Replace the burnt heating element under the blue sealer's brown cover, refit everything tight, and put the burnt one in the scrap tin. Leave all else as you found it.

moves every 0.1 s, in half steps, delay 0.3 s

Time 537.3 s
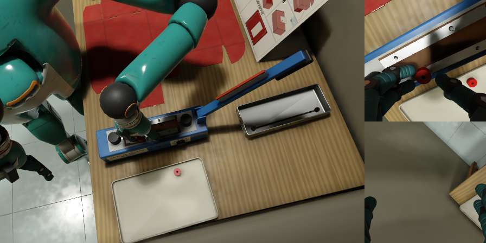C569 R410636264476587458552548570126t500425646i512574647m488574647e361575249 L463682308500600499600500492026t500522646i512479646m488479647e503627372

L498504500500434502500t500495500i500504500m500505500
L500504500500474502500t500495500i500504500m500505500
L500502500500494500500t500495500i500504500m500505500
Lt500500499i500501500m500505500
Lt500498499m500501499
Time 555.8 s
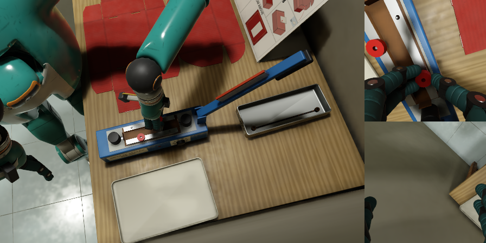C569 R410636264476587458552548570126t500425646i512574647m488574647e361575249 L475682322500600500516500599013t500516646i512486647m488484647e506611389

L498498498500390500500m500496500
L498500498500392500500i500497500m500499500
L498500498500392500500e500500498
L500500498500392500500
L500500498498392500500
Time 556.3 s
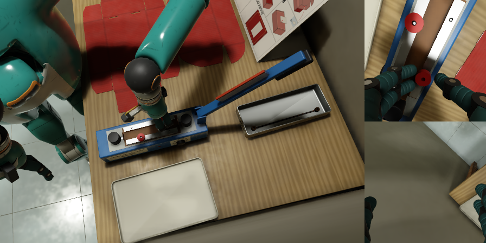C569 R410636264476587458552548570126t500425646i512574647m488574647e361575249 L474682322500600500427500568026t500522646i512479647m488478647e506613389

L500502498498390502500
L502500498500392502500
L502500498500392502500
L500500498500392500500e502500498
L502500498500390500500
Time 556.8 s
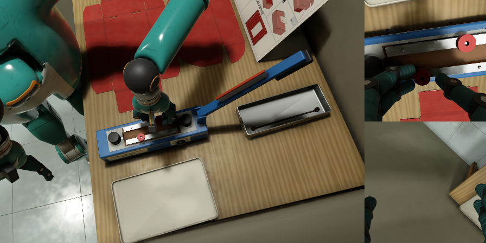C569 R410636264476587458552548570126t500425646i512574647m488574647e361575249 L474682321500600499403499474026t500522646i512479647m488479647e506614389

L502500498500390500500
L502498500500392500500
L502500500500392502500
L504502500500392502500e500500502
L502500500500390500500
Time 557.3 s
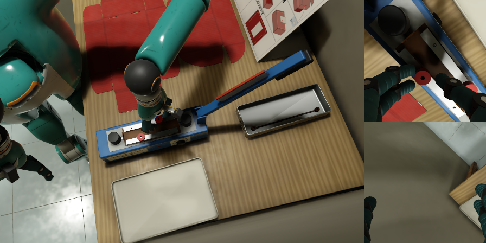C569 R410636264476587458552548570126t500425646i512574647m488574647e361575249 L474682321500600500461500408026t500522646i512479647m488479647e506615388

L502498500500390500500
L502500502500392500500
L502500502500392502500
L500500502500392502500
L500502504500392500500e500498504
